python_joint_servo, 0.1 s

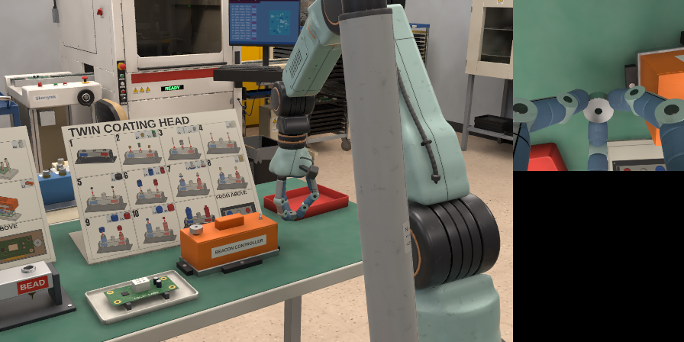R joints 26 17 105 5 49 -68, 401 -204 940, -1 0 -100, 79 62 -1, 20, tips 0 -18 145, 15 9 146, -16 9 146. Torso joints 227. Base. Camera -362 715 1394, 66 -70 -29, -73 -69 0
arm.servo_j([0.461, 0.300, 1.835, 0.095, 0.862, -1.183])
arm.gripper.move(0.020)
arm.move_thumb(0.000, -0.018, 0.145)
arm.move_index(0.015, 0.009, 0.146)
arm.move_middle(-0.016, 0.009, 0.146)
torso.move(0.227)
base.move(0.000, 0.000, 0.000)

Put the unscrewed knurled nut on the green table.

arm.servo_j([0.494, 0.334, 1.855, 0.111, 0.812, -0.759])
arm.gripper.move(0.005)
arm.move_thumb(0.000, -0.007, 0.140)
arm.move_index(0.001, 0.001, 0.138)
arm.move_middle(-0.002, 0.001, 0.138)
